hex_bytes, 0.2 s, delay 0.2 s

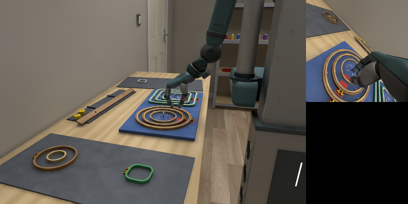R 90 318 854, -2 100 0, -97 -2 25, 14, tips 15 33 124, 21 61 125, 4 61 126. Base. Camera 400, 0 34 94, 100 0 0

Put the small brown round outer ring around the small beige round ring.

800800800800800800DB6800800800800800800800800800800800800
